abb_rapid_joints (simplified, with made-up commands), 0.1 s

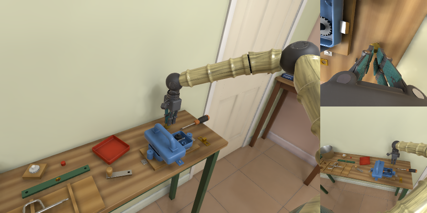R joints 118 48 43 95 -72 -64 -52, 786 -375 909, 0 -1 -100, 100 -5 0, 11. Torso joints 644. Base. Camera 191 196 1514, 65 -54 -53, -60 -80 7
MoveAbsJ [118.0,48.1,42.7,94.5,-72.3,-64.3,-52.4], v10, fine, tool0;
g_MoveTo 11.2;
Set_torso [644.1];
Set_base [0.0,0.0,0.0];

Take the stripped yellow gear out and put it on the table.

MoveAbsJ [117.9,48.1,42.7,94.5,-72.3,-64.3,-52.5], v10, fine, tool0;
g_MoveTo 34.4;
